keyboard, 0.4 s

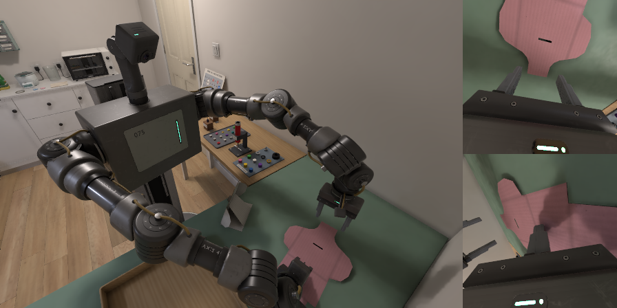R 197 655 284, 53 66 53, -47 75 -47, 0. L 309 575 409, 0 100 0, -74 0 67, 70. Base. Camera 671, -1 60 80, 100 2 0

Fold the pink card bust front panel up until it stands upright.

L> d4 f9 w5 k4 q23 j4
